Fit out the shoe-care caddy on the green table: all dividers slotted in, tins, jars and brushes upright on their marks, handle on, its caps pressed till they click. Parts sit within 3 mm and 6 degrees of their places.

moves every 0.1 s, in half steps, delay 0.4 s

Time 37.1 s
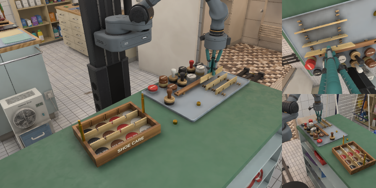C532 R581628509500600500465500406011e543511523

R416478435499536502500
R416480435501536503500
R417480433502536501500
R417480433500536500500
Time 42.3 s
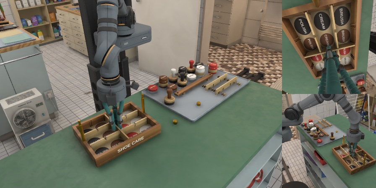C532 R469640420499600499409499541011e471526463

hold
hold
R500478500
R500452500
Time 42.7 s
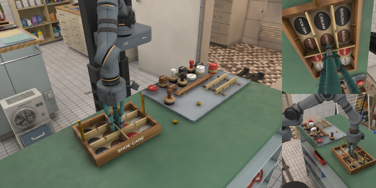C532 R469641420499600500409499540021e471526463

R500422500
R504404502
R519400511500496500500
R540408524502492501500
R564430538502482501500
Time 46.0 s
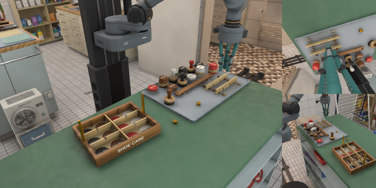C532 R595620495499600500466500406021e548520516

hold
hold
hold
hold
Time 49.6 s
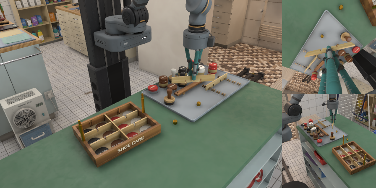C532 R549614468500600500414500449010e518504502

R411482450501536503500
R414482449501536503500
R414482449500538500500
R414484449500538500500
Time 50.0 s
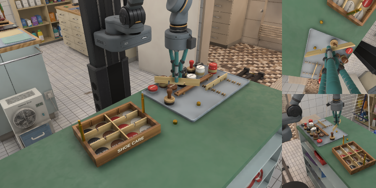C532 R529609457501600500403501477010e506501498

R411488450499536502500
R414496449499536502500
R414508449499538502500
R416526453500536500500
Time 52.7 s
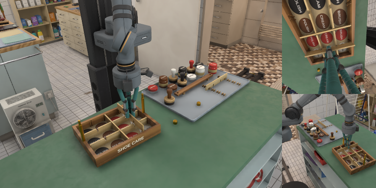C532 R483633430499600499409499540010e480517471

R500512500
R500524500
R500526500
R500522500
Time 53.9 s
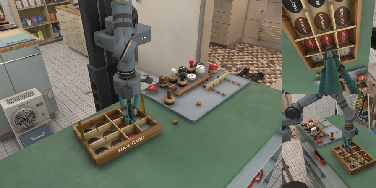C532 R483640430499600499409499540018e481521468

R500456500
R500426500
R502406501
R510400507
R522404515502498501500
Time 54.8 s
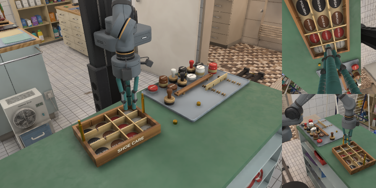C532 R483620430499600499409500540021e480509477

R579496556503462499500
R577502556502462501500
R579506556502464501500
R580508559503464499500
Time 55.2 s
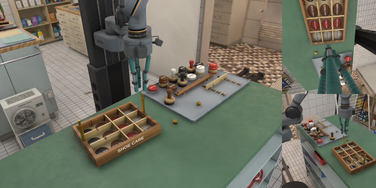C532 R498606441499600499402499521021e489500492

R578508558501464498500
R577508556501464498500
R579508556503464499500
R579508556502464501500
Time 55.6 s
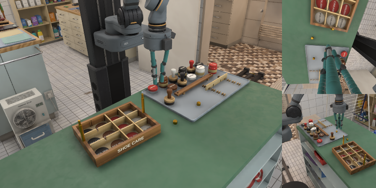C532 R513606452499600499400499496022e496499497

R579508556500464500500
R579508556501464498500
R578508558501464498500
R577508556501464498500
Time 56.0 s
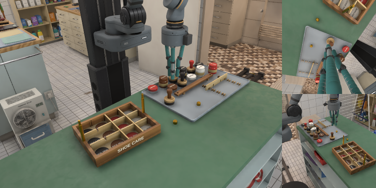C532 R531608465499600500405499468021e505498504

R579508556501462498500
R579508556501462498500
R579510556501464498500
R577510556500464500500
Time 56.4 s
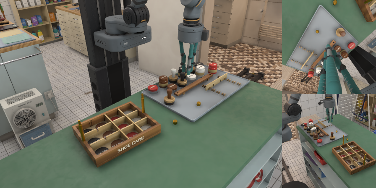C532 R548610477499600499418499443021e516500510

R579516556500464500500
R579524556501464498500
R574538554501466498500
R568550549501470498500
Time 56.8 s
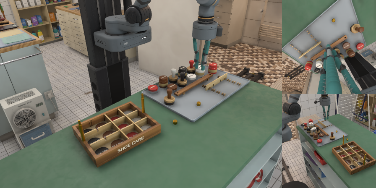C532 R566612490500600500437499422021e526502515

R550560535501482498500
R531564519
R513552506
R502534501
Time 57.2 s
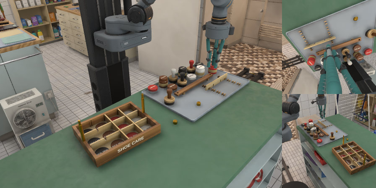C532 R583618503499600500460499408021e539509521

R498516499
hold
hold
hold
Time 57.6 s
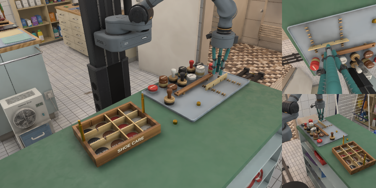C532 R590631508499600500468500405021e550518522

hold
R500512500500498500500
R500524500
R500532500
R501530498
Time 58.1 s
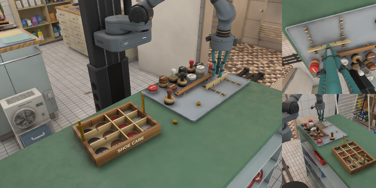C532 R590632508500600500468500405022e550518522

R500524500
R500514500501500498487
R501508498
hold
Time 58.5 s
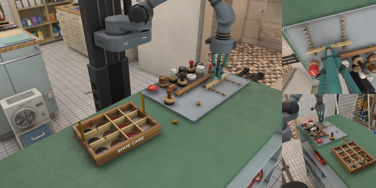C532 R590638508499600500469500405021e552522521

hold
hold
R500482500
R500466500500500500497
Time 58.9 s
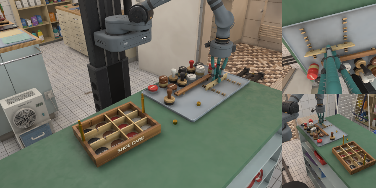C532 R590641508500600501469501405015e553523520

R500454500
R500450500
R500458500
R500472500499500502500
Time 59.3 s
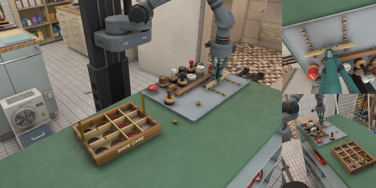C532 R590639508500600501469501405011e552522521

R500488500
hold
hold
hold
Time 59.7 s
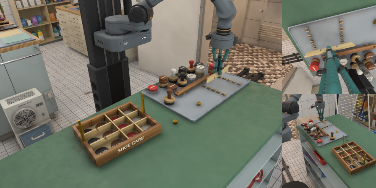C532 R590629508501600500469501405011e548517522

B500499500
B500490500
B500475500
B500461500
B501455500
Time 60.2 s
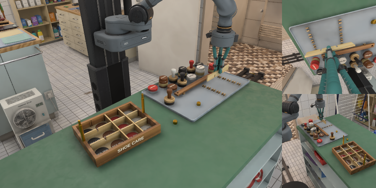C532 R590628508500600500469500405011e548516522

R497498496501500498500 B501458500
B500470500
B500487500
hold
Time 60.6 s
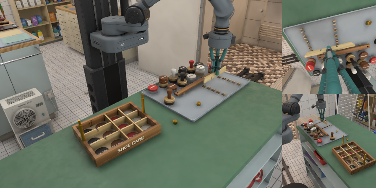C532 R581628500499600500469500405011e537516513

R505502504
hold
hold
hold
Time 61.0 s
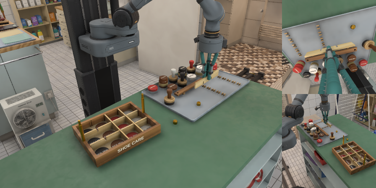C532 R572628492501600500469501405011e530516507

hold
hold
R500478500
R496452498
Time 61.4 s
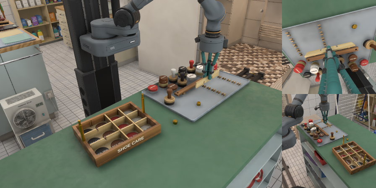C532 R573628493500600500469500405011e531516508

R484430488500502500500
R465420476500508500500
R441430460500520500500
R425448448502530501500
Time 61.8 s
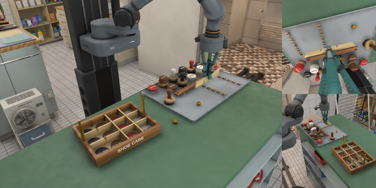C532 R574626493500600500469500405011e530515508

R415468441501536503500
R413482437501536503500
R412490439501538503500
R412496439499538502500
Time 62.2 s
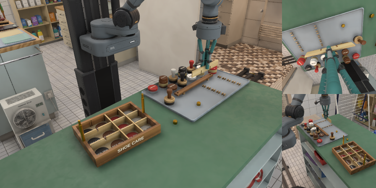C532 R564609486501600500459500409011e515504506

R412498439499538502500
R412500439500538500500
R412500439500538500500
R412500439499538502500
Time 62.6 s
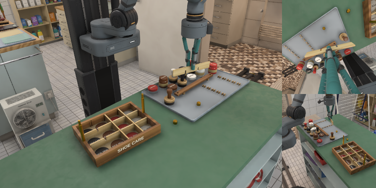C532 R545605473500600500435500424011e502499500

R412498439501538503500
R412500439501536503500
R413500437499536502500
R413500437499538502500
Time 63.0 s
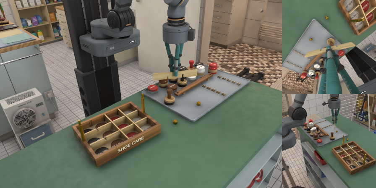C532 R528605461501600500418501443011e494497496

R412498439500538500500
R412498439500538500500
R412500439499536502500
R413502437499536502500
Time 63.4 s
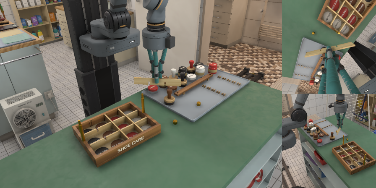C532 R508605447500600500405500468011e484497488

R413504437497538501500
R412508439497538501500
R414518440500536500500
R415530441500534500500
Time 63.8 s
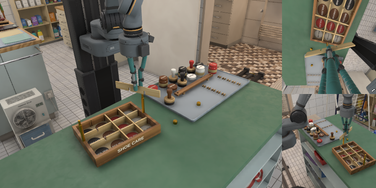C532 R489605433500600501400500497011e474499480

R425550448499528502500
R440568459497520501500
R468578475497510501500
R489578490
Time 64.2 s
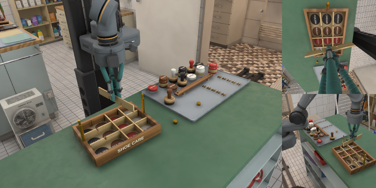C532 R470607420500600501403500525011e463503470

R501558498
R502536501
R502516501
hold
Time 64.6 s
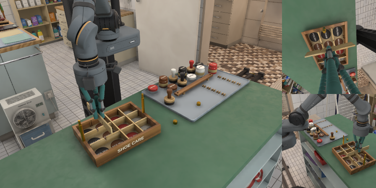C532 R456621411500600501409500541011e456513458

hold
R502500501
hold
hold
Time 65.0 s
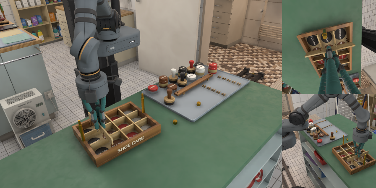C532 R456630411500600500409500540010e456517454

hold
R500504500498502499500
R499510502496502500500
R499514502
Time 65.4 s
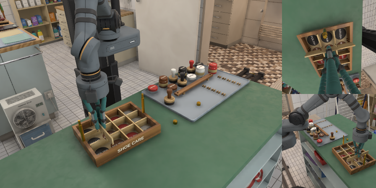C532 R456630411500600500408500540010e456517454

R500516500
R500518500
R501514498
R500508500
hold
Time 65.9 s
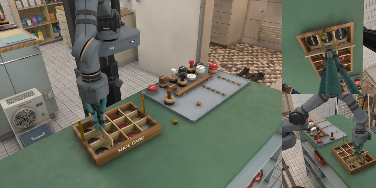C532 R456632411500600498409501541010e457517455

hold
hold
R500512500
R500524500
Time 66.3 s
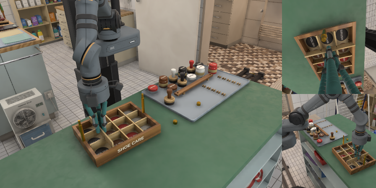C532 R456635411500600498409501541010e457519453

R500526500
R500522500
R500512500
R500504500500500500510
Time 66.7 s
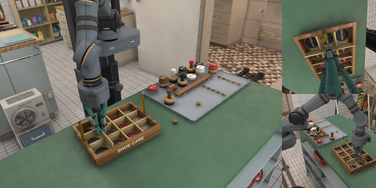C532 R456637411500600498409500541010e457520452

hold
hold
hold
hold
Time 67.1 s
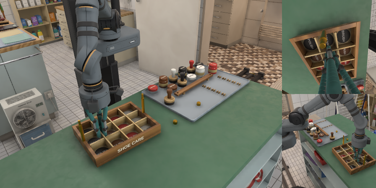C532 R456640411500600498409500541010e457522451

hold
hold
hold
hold
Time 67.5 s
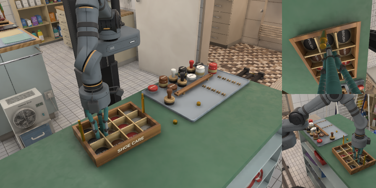C532 R456641411500600499409500541021e457522451

hold
R500476500
R502450501500500500540
R503422504
R507406512
R523410536
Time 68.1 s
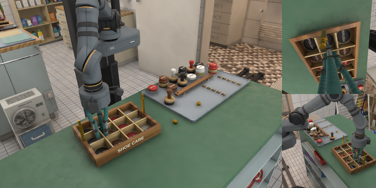C532 R456640411500600499409500541021e457522451

R539428561
R552450581
R555470592
R558486595
